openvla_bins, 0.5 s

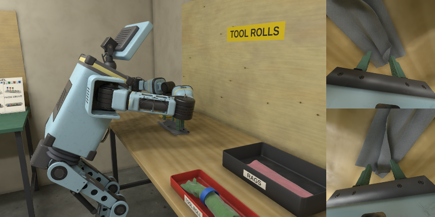R 101 108 1522, 3 97 25, 43 -24 87, 52. L 36 66 1701, 2 97 24, -89 -9 44, 52. Base. Camera 501, -2 -97 -24

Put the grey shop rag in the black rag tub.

129 127 130 128 128 128 121 128 128 128 128 128 128 119 128 128 128
